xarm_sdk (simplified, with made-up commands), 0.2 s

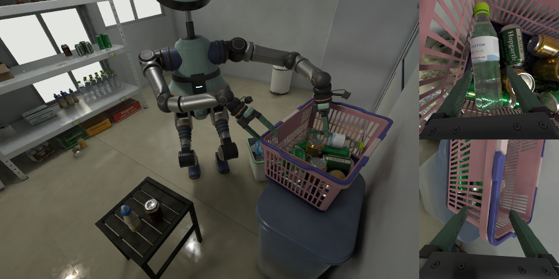R 567 220 802, 47 63 -62, 53 36 77, 80. L 511 518 728, 33 17 -93, 79 -59 18, 68. Camera 1131 -57 1297, -77 6 -63, 15 98 -9
right.set_servo_cartesian([567.4, 219.8, 801.6, 128.9, -9.6, 135.9])
right.set_gripper_position(846)
left.set_servo_cartesian([510.7, 517.8, 728.3, 169.3, -19.2, 57.0])
left.set_gripper_position(720)

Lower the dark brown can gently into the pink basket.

right.set_servo_cartesian([566.6, 218.6, 802.6, 129.0, -9.6, 135.9])
left.set_servo_cartesian([510.7, 517.8, 730.3, 169.4, -19.2, 57.0])
